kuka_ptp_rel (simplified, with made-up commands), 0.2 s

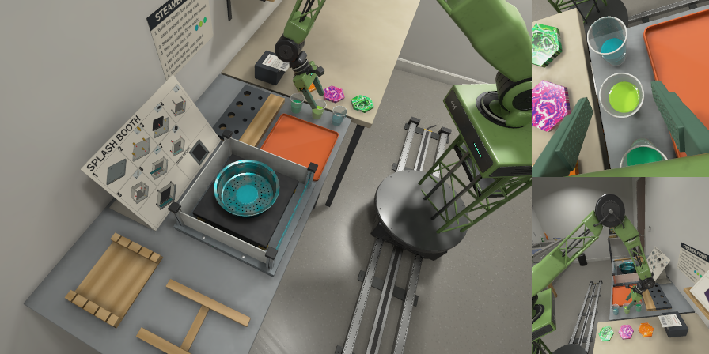R joints 20 51 111 7 53 4, 647 -185 88, -50 28 -82, 48 88 0, 72. Torso joints 728. Base. Camera 916 703 938, -4 -53 -84, -100 5 2

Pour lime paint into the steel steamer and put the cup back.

PTP_REL {A1 0.00, A2 0.04, A3 -0.07, A4 -0.01, A5 0.06, A6 0.01}
